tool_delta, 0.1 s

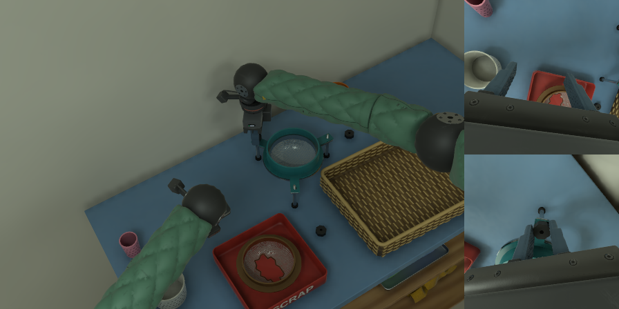R -43 1190 1042, 0 100 0, 12 0 99, 26. L -171 1119 722, -14 91 39, 85 -9 51, 80. Camera 1288, -7 77 64, 100 9 0

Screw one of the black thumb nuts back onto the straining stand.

R500500500500500558474 L500500500
